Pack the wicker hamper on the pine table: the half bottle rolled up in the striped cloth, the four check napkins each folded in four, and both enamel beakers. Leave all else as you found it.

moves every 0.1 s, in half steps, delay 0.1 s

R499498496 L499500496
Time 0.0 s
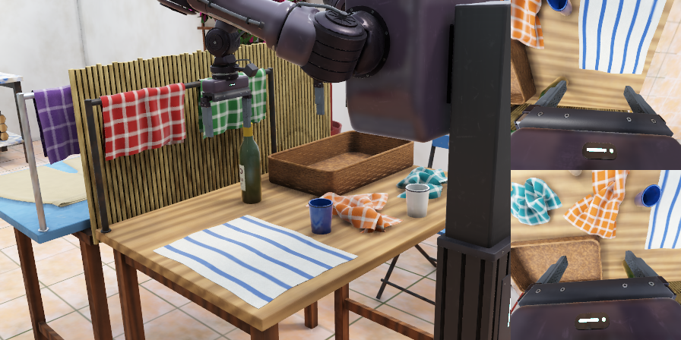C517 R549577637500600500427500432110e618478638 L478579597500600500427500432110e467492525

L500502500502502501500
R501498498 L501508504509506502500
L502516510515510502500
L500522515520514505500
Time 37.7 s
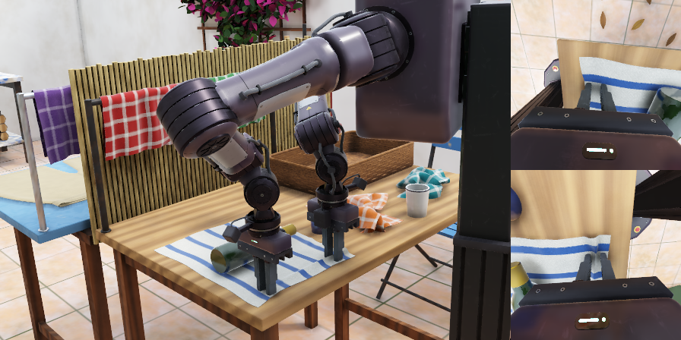C517 R535642544501600500568500427014e530541611 L498642510500600500432500573013e478538447

R498504507500500502497 L499504504500500500497
L497504505
R499504504502500500497 L497502505500498502497
R498504507 L497502505
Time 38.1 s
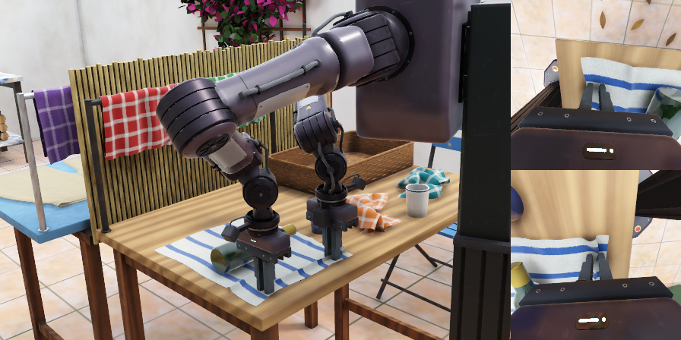C517 R535642545500600500568500427006e530541612 L497642511500600500432500573007e478538448

R498504507500500502497 L499502504500500500497
R498504507 L499502504
L499504504
R498504507 L497502505
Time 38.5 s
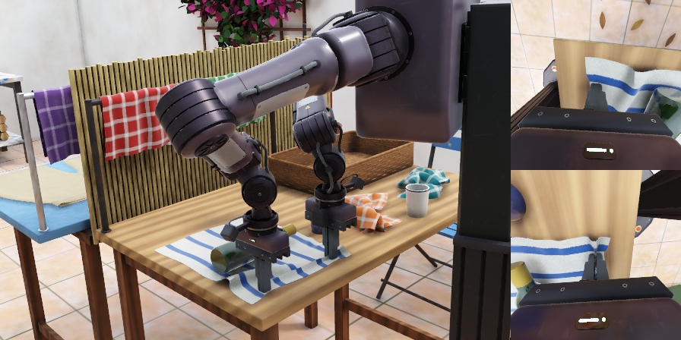C517 R534642545500600500568500427002e530541612 L497642511500600499432501573000e478538448

hold
L499504502
hold
hold
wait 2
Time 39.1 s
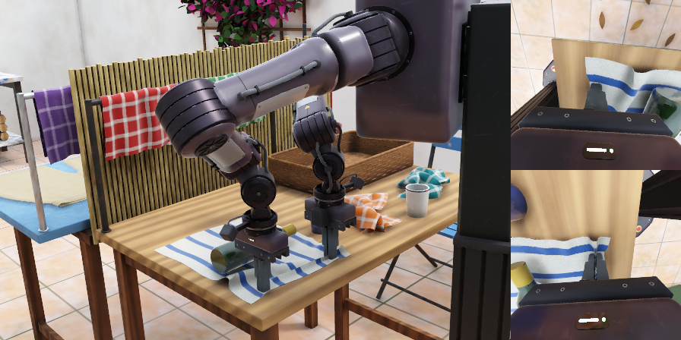C517 R534642546500600500568500427002e530541612 L496642512500600499432501573000e477538449

hold
L500502502
hold
hold
hold
L500504502
hold
hold
hold
hold
L500502500
hold
hold
L502504501
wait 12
L502502500
hold
L500504502
hold
hold
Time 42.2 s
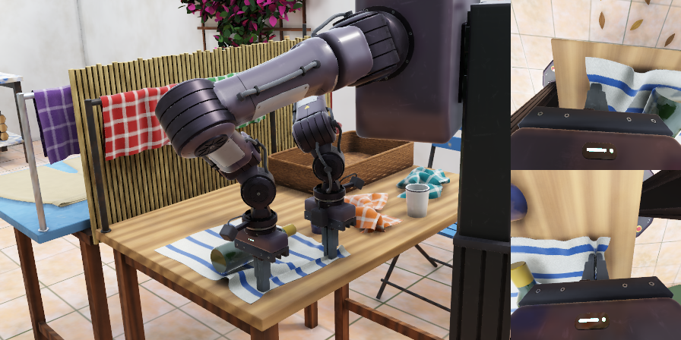C517 R534642546500600500568500427002e530541612 L496642512500600500432500573000e477538449

hold
R501506504
hold
R501504504 L502502500
hold
hold
hold
L502504501
hold
hold
hold
L502502500
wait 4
L500504502
hold
hold
L500500502
L500494502502500501507
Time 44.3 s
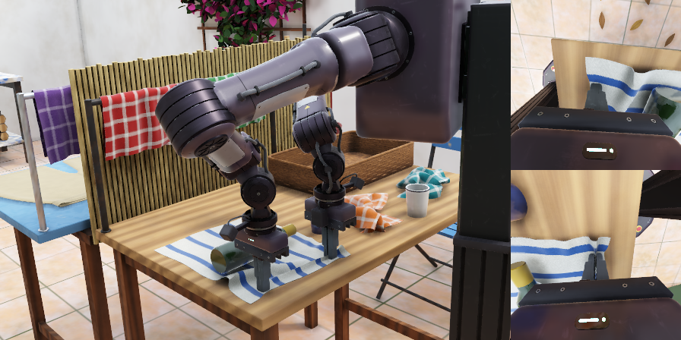C517 R534642546500600500568500427002e530541612 L496642512500600500432500573000e477538449

L500486502
L500480502500500500513
L497484505
L496490507500500500513
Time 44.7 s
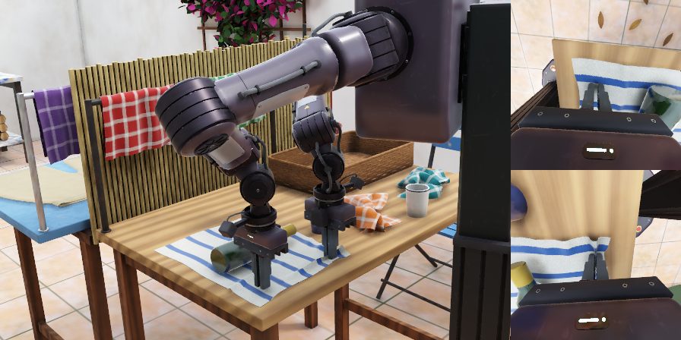C517 R534642546500600500568500427002e530541612 L496639512500600500432500573013e478537448

L494494508
L492496510500500500512
L492498510
L492498510500500500509
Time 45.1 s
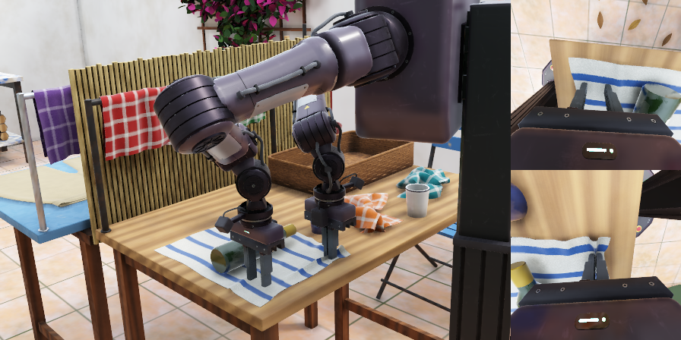C517 R534642546500600500568500427002e530541612 L494638514500600500432500573037e477536449

L494500510
L496504507
L499512504
L500518502
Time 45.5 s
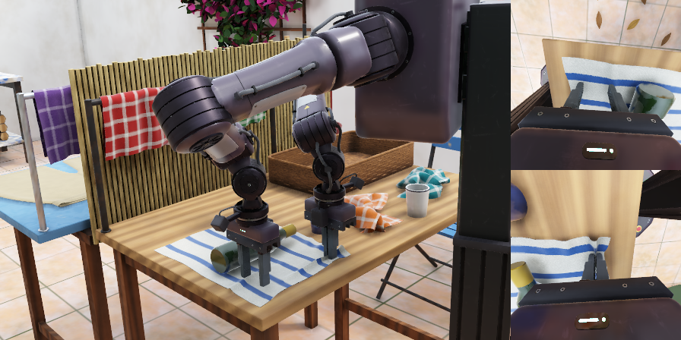C517 R534642546500600500568500427002e530541612 L492638515500600500432500573046e476537450

L502516500
L502510501
L502504501
hold
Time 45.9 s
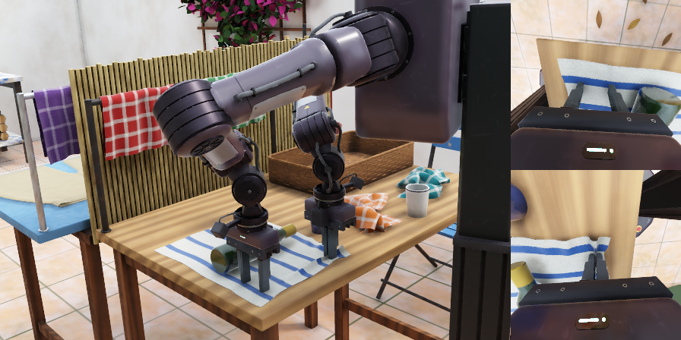C517 R534642546500600500568500427002e530541612 L492642516500600500432500573046e476538451

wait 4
L502502500
hold
L502504501
hold
L502502500500500502493
hold
L502504501
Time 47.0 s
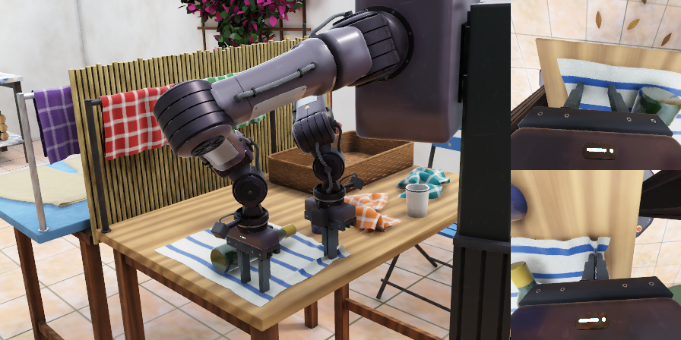C517 R534642546500600500568500427002e530541612 L492642516500600501432499573046e476538451

L502504501500500500504
hold
hold
L500504500500500500497
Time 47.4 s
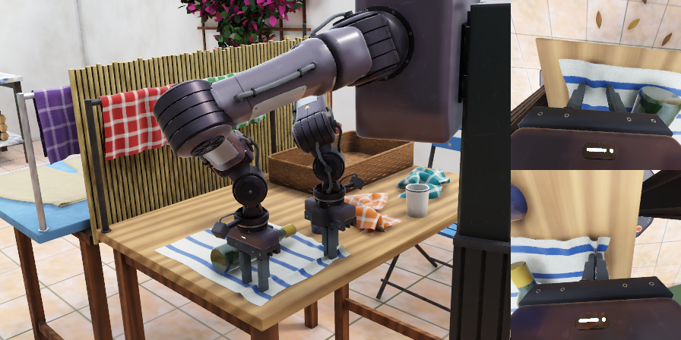C517 R534642546500600500568500427002e530541612 L492642516500600500432500573040e476538451

hold
hold
L502504500
L502504500500500502495
hold
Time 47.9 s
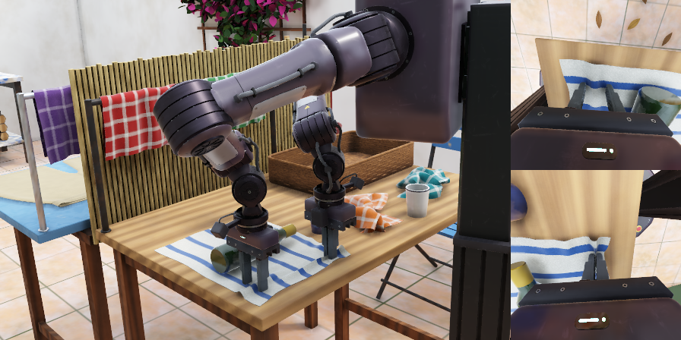C517 R534642546500600500568500427002e530541612 L492642516500600500432500573038e476538451

L502504500500500500496
hold
L502504500500500500495
hold
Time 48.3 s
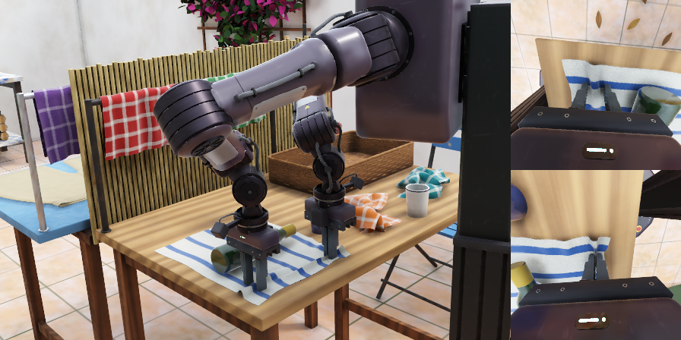C517 R534642546500600500568500427002e530541612 L492642516500600500432500573030e476538451

L502504500500500502495
hold
L502506500500500500496
hold
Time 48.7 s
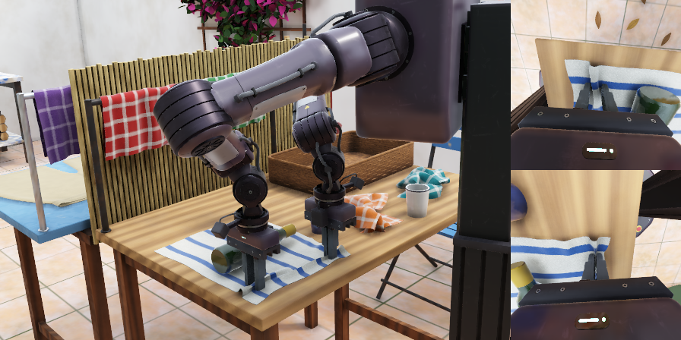C517 R534642546500600500568500427002e530541612 L492642516500600501432499574020e476538451

L502504500500500500495
hold
L502504500500498500496
hold
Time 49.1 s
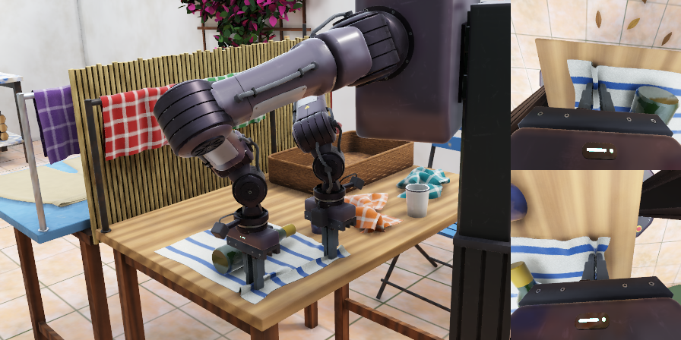C517 R534642546500600500568500427002e530541612 L492642516500600501432500574013e476538451

L502506500500500500497
hold
hold
L502504500
hold
hold
L502506500
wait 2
L502504500
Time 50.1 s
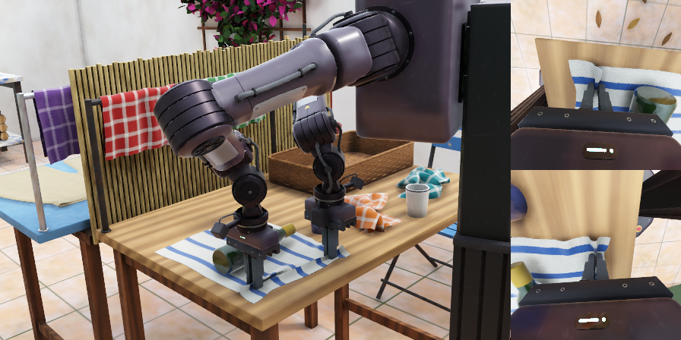C517 R534642546500600500568500427002e530541612 L492642516500600501432500573008e476538451

hold
L502506500
hold
hold
L502504500
hold
hold
L502506500
hold
hold
L502504500
hold
L502506500
hold
hold
L502504500
hold
hold
L502506500
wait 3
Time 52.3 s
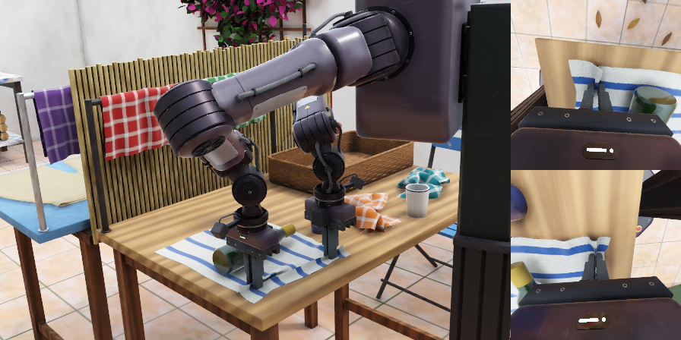C517 R534642546500600500568500427002e530541612 L492642516500600501432500573008e476538451

L502504500
hold
hold
L502506500
hold
hold
L502504500
hold
L502506500
hold
hold
L502504500
hold
hold
L502506500
hold
hold
hold
L502504500
hold
hold
L502506500
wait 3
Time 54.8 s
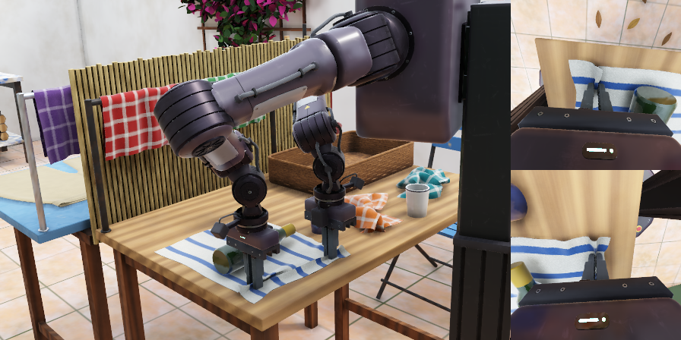C517 R534642546500600500568500427002e530541612 L492642516500600501432500573008e476539451

L502504500
hold
hold
L502506500
hold
hold
L502504500
hold
L502506500
hold
hold
L502504500
hold
hold
L502506500
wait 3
L502504500
hold
hold
L502506500
hold
hold
L502504500
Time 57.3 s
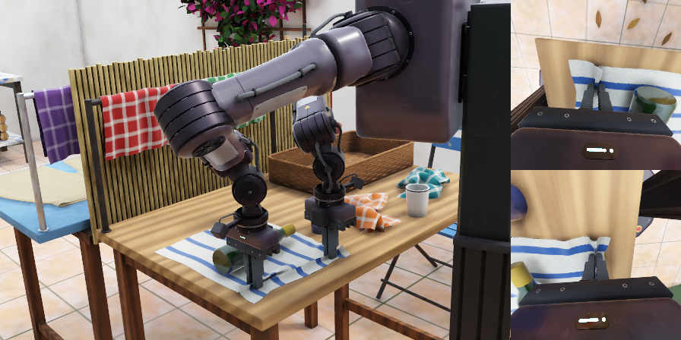C517 R534642546500600500568500427002e530541612 L492642516500600501432500573008e476539451

hold
L502506500
hold
hold
L502504500
hold
hold
L502506500
hold
hold
L502504500
hold
L502506500
hold
hold
L502504500
hold
hold
L502506500
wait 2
L502504500
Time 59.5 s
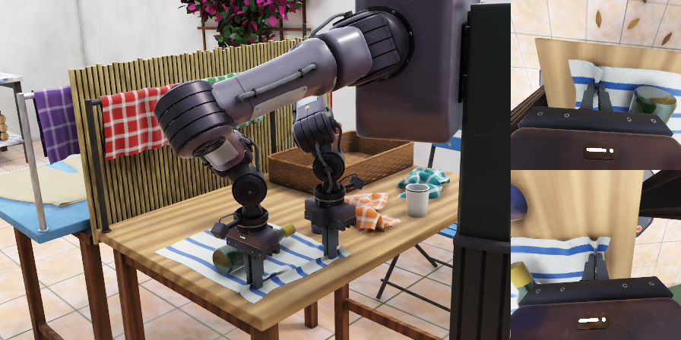C517 R534642546500600500568500427002e530541612 L492642516500600501432500573008e477539451

hold
hold
L502506500
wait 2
R499498504 L502500500
R499490504 L500496500498500500500
R499478504 L500486502
R499468504 L501478504
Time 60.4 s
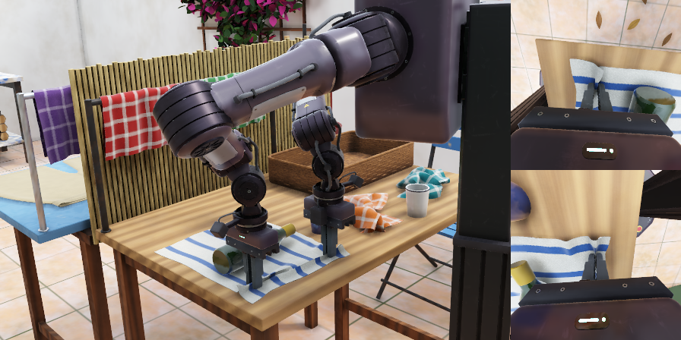C517 R533640546500600500568500427002e530540613 L491641516500600500432500573008e476539451

R499466504 L499474504
R495466505 L498474507
R492468510 L496476507
R491470513 L494480508498500500500
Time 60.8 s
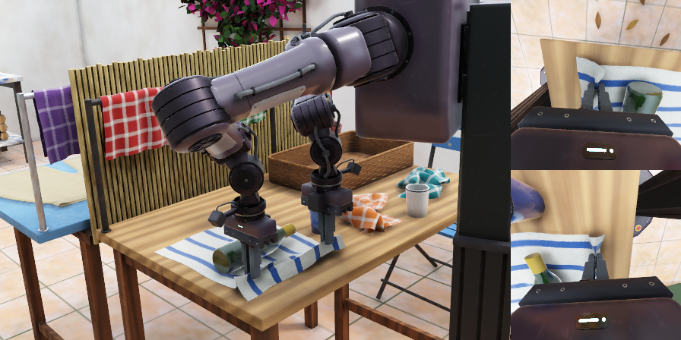C517 R532633548500600500568500427002e530536615 L491636517500600500432500573008e476537451

R489470513e501472512 L494480510
R489470513e498458507 L493478512
R489470515e499454504 L495480512
R488472516e502460510 L494482510
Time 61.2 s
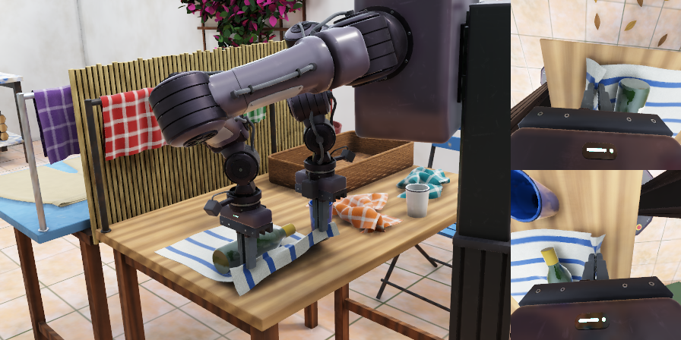C517 R529626551500600500568500427002e530529617 L489631519500600499432500573008e475535453

R486476516 L491482513
R483478521 L491484515
R481482523 L491488513
R481486523 L489490513
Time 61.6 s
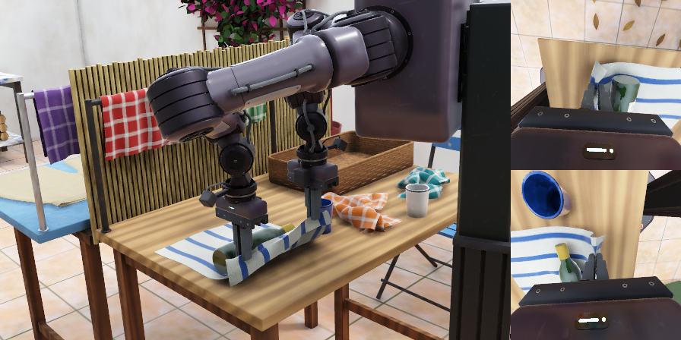C517 R525621555500600500568500427002e531522620 L486628522500600499432500573008e474534454

R479486524 L489490515
R479486524502500500500 L491490515e490486517
R479486524 L491490515e489480519
R479488524500500500500 L489490515e490484519
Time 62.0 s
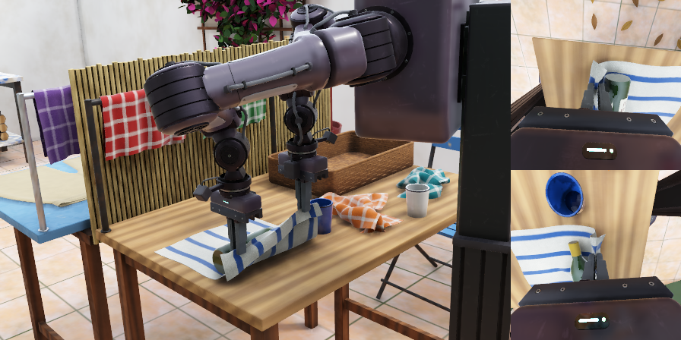C517 R520618560500600501568500427002e534519624 L484626525500600499432500573008e472532457

R479490524 L489490515e492486517
R479494524498500499500 L489492515498500499500e490488519
R479500524495500497500 L489494515497500497500e491488527
R477504524495500497500 L489494515495500497500e490486532
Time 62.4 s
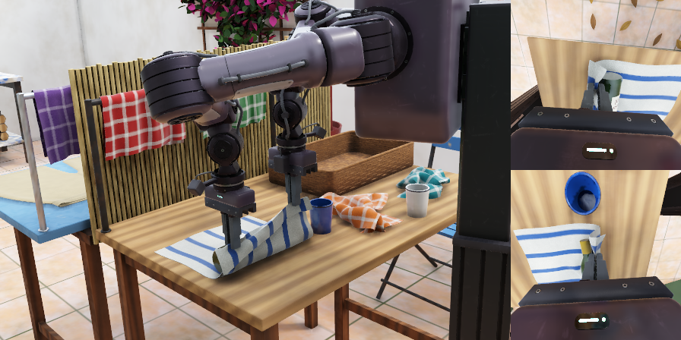C517 R515616565501600499568499427002e536517628 L481624528501600498432502573008e470529461

R479506524495500495500 L490494517495500497500e490484532
R480506526495500495500 L488496518495500495500e490484534
R481506523495500497500 L488496516495500495500e492490533
R481508523495500497500 L488496516495500495500e492488535
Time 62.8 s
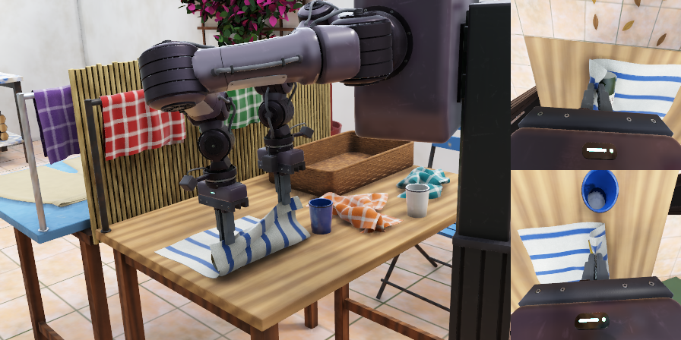C517 R509618571505600495568493427002e539517631 L477623532504600495432507573008e468525468

R481510523495500495500 L488498516495500495500e493486537
R481512521494500493500 L488498518495500495500e493490543
R483514521494500493500 L488500518493500496500e493492545
R483516521495500495500 L486502518492500494500e497494546
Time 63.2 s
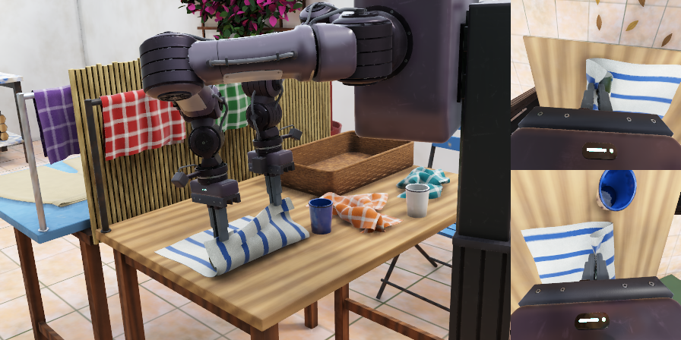C517 R505620576509599491568487427002e541518633 L474623535508599490433513573008e467523475

R483514523493500496500 L486502518494500493500e496496542
R483514521492500494500 L486502518494500493500e497490546
R484518519492502494500 L486504518492500494500e499492552
R484518519492500494500 L484506519492500494500e501498553
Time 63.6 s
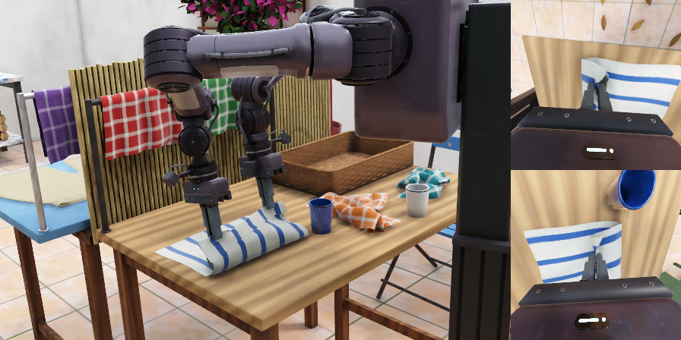C517 R500624580514598485567480428002e541521633 L471624539514598485433521572008e466521485

R486520518492500492500e494526491 L484508519492500494500
R486520518492500492500e491524488 L485508520492500494500
R488522516492500494500 L486512518492500492500e510508562
R487520514494500493500 L486510516492500494500e514502561
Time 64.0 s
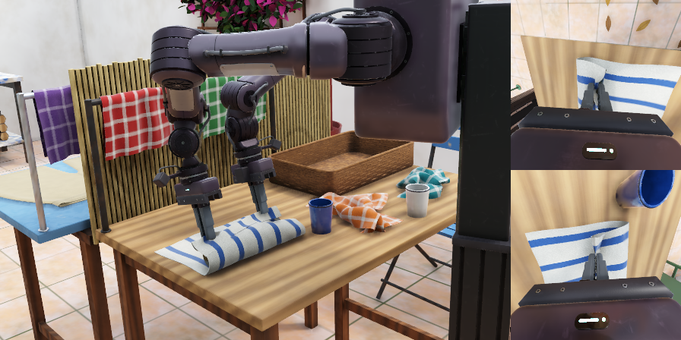C517 R496629585520596479565471430002e540525632 L467627544519596478435529570008e467521496

R491516513495500495500 L487506514495500495500e511504551
R494508508495500497500 L492504510497500497500e509506537
R499504502
hold
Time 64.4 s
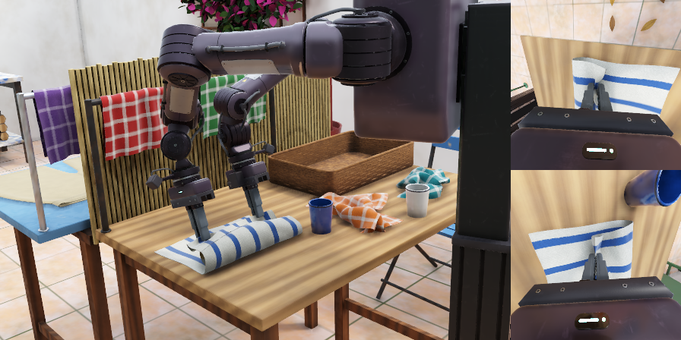C517 R494632587523594475564466431002e538528629 L464628547523594475436534569008e470522506

R504498499
hold
hold
hold
hold
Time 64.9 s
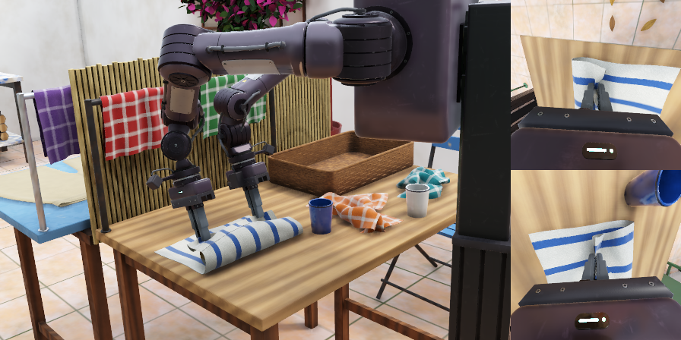C517 R494632587523594475564466431002e538528629 L464628547523594475436534569008e470522506

L501498498
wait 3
L502500500500500500497
hold
L502498500
R502500500
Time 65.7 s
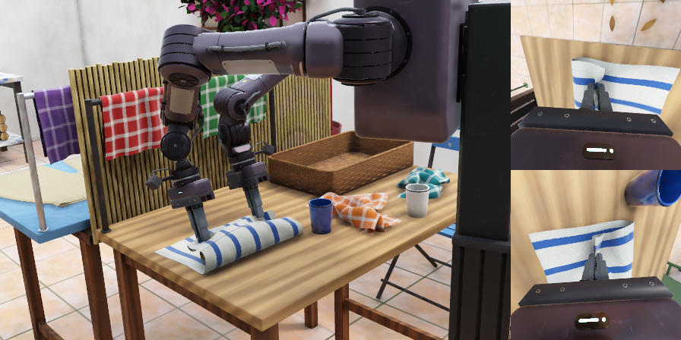C517 R494632587523594475564466431002e538528629 L464628547523594475436534569008e470522506

hold
R502498500
R500498502500500500510 L502500500500500500504
R500498502500500500506 L500498500
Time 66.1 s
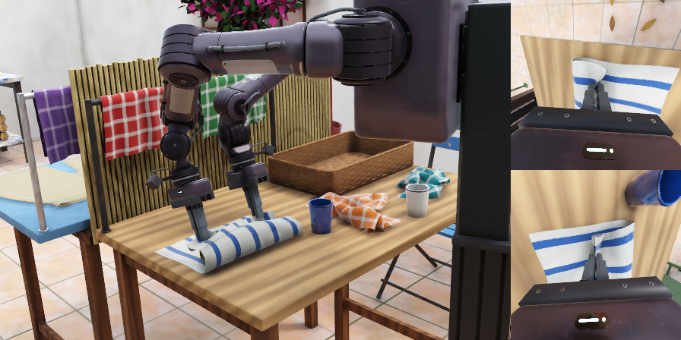C517 R494632587523594475564466431002e538528629 L464628547523594475436534569005e470522506

R500498502500500500510 L500498502500500500509
R499498502 L499498502
R499498502500500500515 L500498502500500500506
R500500502 L500498502
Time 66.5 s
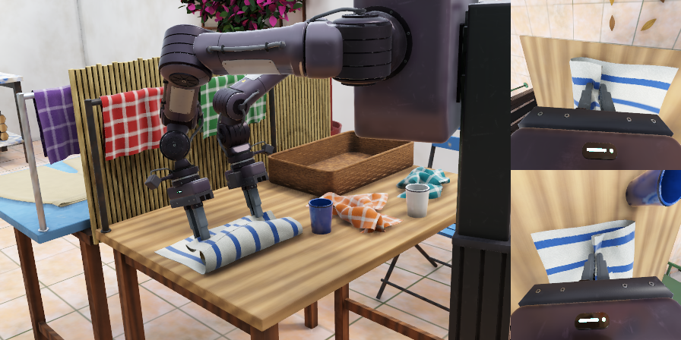C517 R493632588523594475564466431011e538528629 L463628547523594475436534569014e470522507

R500498502500500500505 L499498502500500500506
R500498502 L499498502
R499498504500500500506 L499496502500500500506
R497498505 L499496502
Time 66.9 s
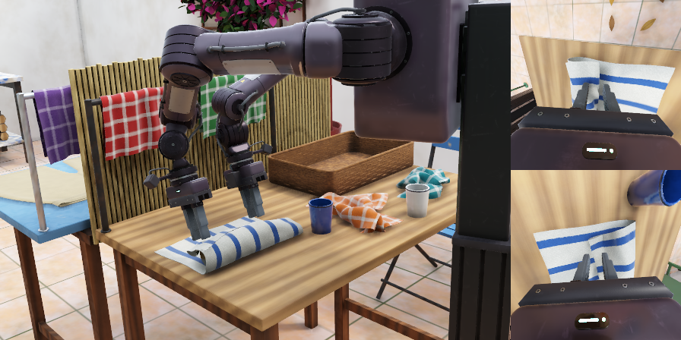C517 R493632588523594475564466431022e537528629 L462628548523594475436534569026e470522508

R497496505500500500506 L499496502500500500506
R499496504 L499496502
R499492504500500500503 L499492504
R499486502 L497488505
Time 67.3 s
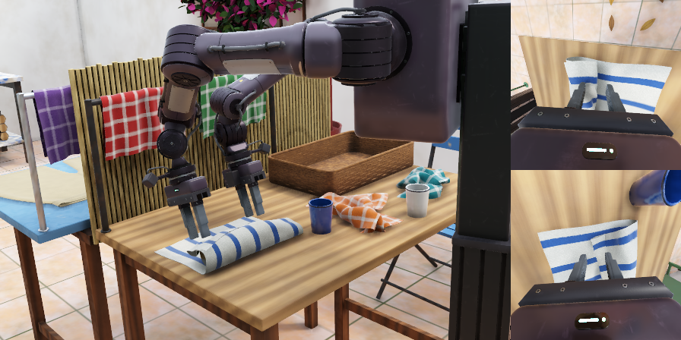C517 R492632590523594475564466431034e537527628 L461628549523594475436535569038e471522509

R497482503 L497484505500500502504
R497478505 L499480504
R497476505 L499478502
R499476504 L499478502
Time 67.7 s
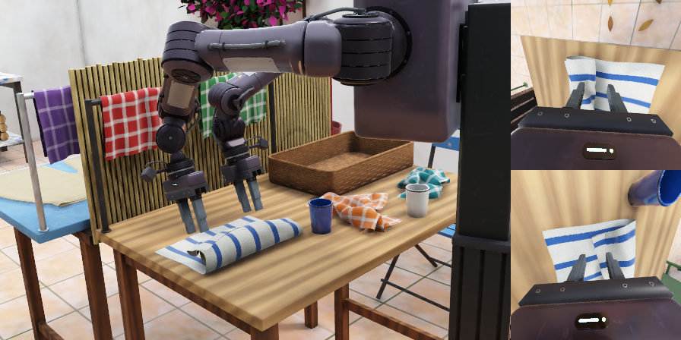C517 R491628591523594475564466431037e537525628 L460624551523594475436534569042e471520509

R499480504500500500503 L499482502e508488514
R499486502 L499486502
R500490502
L502496500
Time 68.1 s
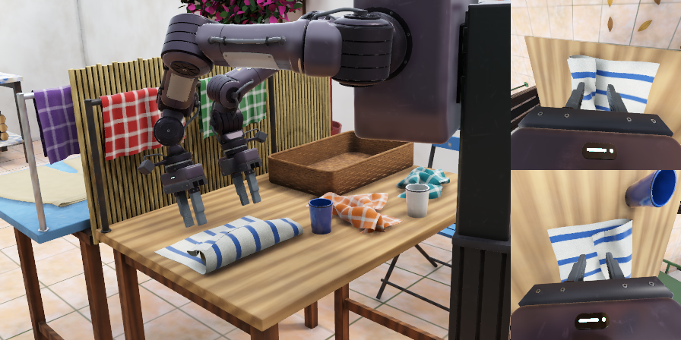C517 R490624592523594475564466431037e537523629 L459621551523594475436534569042e471517510

hold
hold
hold
hold
R504494501502500501500 L503494497502506501503
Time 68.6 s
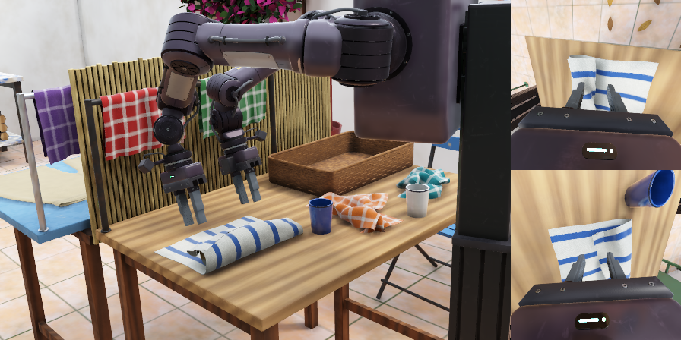C517 R490624592523594475564466431040e537523629 L459620552523594475436534569042e471517510

R505486503505500503507 L506490499506512500507
R508476506506500507500 L508484498511518501500
R509472510506500509512 L510480498514524505510
R509470512508500508500 L512476497516528504500
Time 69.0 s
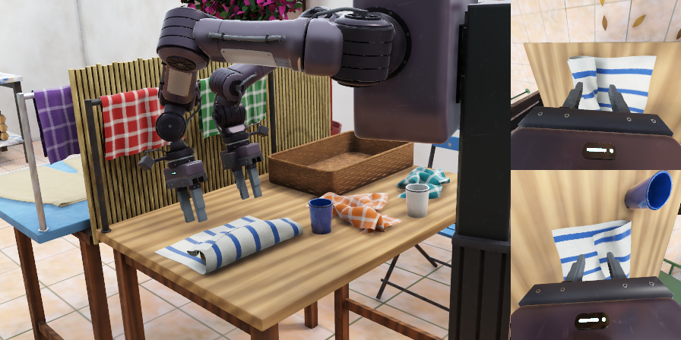C517 R490620593520596478565471430049e539521631 L460618551519596478444529577052e470515507

R511470512508500506504 L512478499515528502504
R511472512508500506500 L512482497513528503500
R509476512506500509505e516478514 L514486497511530503500
R510482514504500509500 L516492498509530502500
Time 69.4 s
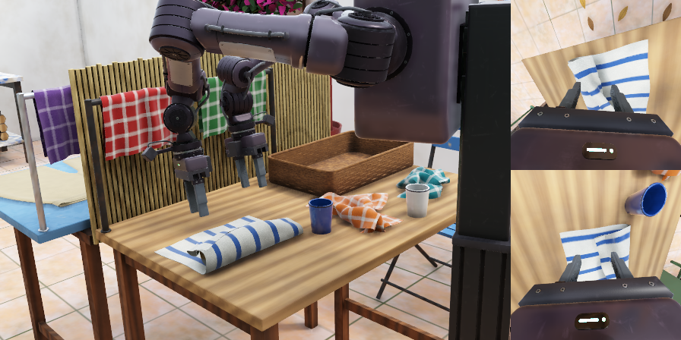C517 R492614596514598484567479428061e543516636 L462614551512598485462518591056e469509499

R514488513504500507505 L518496497506530500504
R513492511504500507500 L520498497506532500500
R511492512504500507504 L520500497506532500503
R512492513504502507500 L517500496504532501500
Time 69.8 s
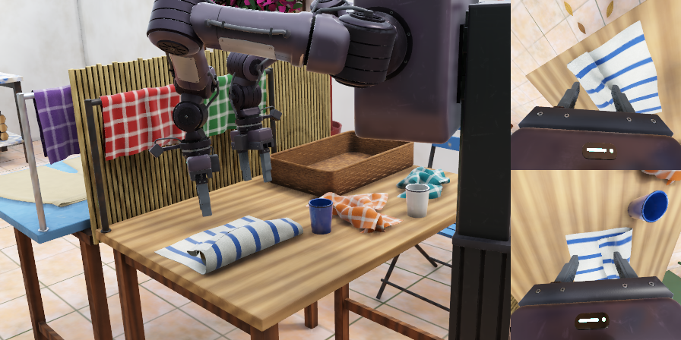C517 R495612599508599487568485428070e548513640 L466613551508599488485513598063e469507495

R511492512502500510505 L519500495504532501500e503488503
R512492513502500510500 L520500497504532501500
R514492513504500507504 L520500499504532501504
R513492511504500507500 L520500497504532501500
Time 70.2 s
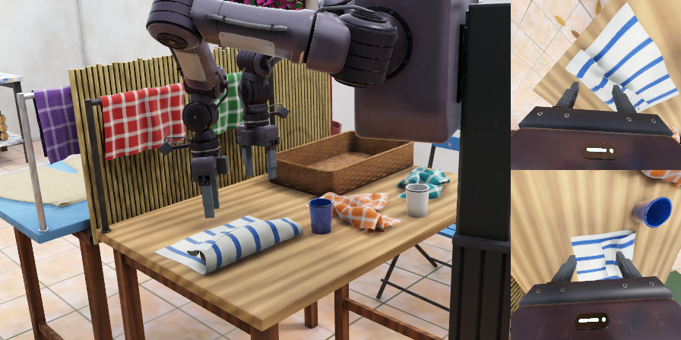C517 R497610602502599490568491427079e554512644 L470614550505599490510510599067e469504495

R511492512504500507505 L517500496506532500503
R509492512502500508500 L519500495506530500500
R511492512502500508505 L520500497504530501500
R514492513504500509500 L520500497504532501500
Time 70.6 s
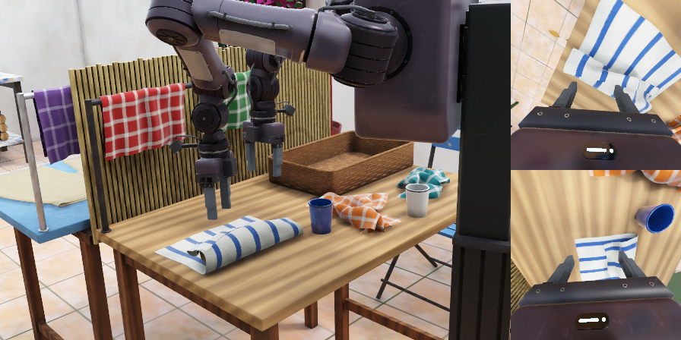C517 R499609605496600492568497427089e559511647 L474614550502600493534506594070e469503493

R512492513504502509504 L520500497504532501504
R511492512502502508500 L520500497504532501500e502490500
R511492512502500508505 L518500497506532500503
R511492512504500507500 L518500497506532500500e498504490
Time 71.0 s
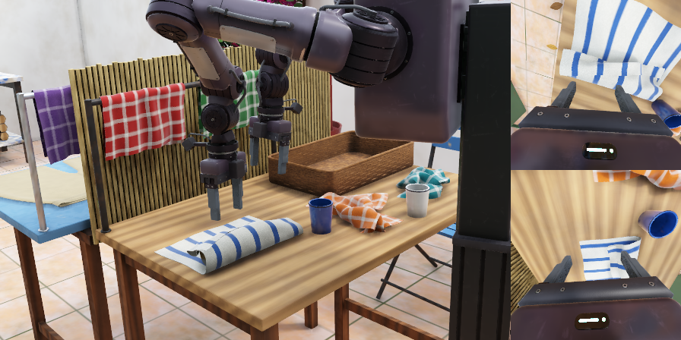C517 R501607608489599494568503427098e565511650 L478614549500600496557503582077e470501492

R511492510504500507500 L519500495504530499500e495514487
R508492508503500505500 L515500496502522500500e496512493
R506496507501500504500 L510500498502514501500
R505498503500500502500 L506500499502508501500
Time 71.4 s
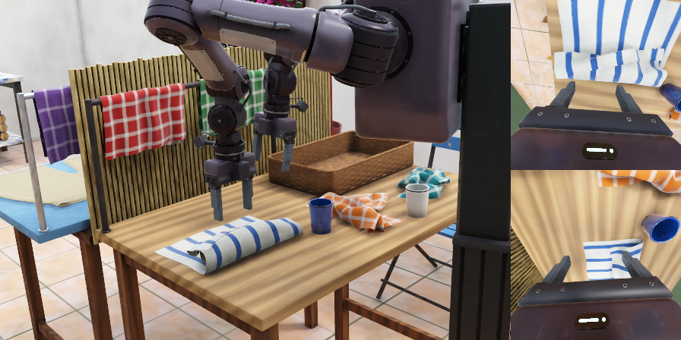C517 R503606610484599497568508427098e570510652 L481614549500600499572501570077e469502490

hold
R501498498 L501498498
hold
hold
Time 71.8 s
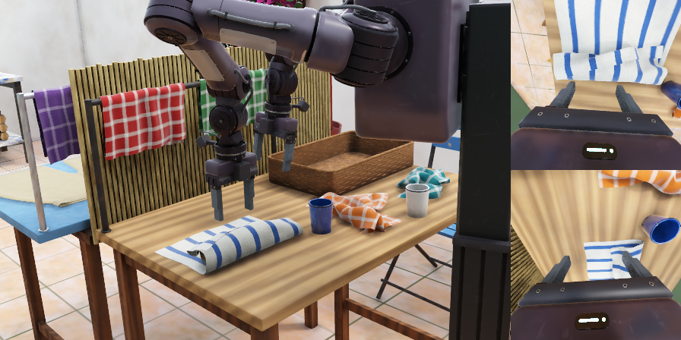C517 R503606611484599497567509427098e571510652 L482614549499600500573500568077e469502489

hold
R501498498
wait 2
L505506497
L509514494
L512524491500500498500
